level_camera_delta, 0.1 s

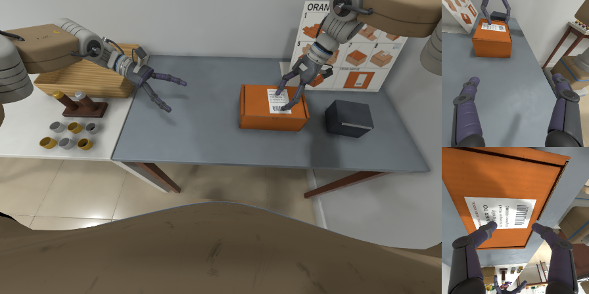R 214 423 398, -32 94 -13, 4 -12 -99, 62, tips 0 -41 146, 0 37 147. L -151 398 395, 86 44 -26, -19 -20 -96, 126, tips 0 74 146, 0 -74 147. Base. Head 3 63. Camera 1337, 0 89 45, 100 0 0

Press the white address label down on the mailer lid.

R502488503509500499498t500503500i500500500 L500500500500500500500t500499501i500501500
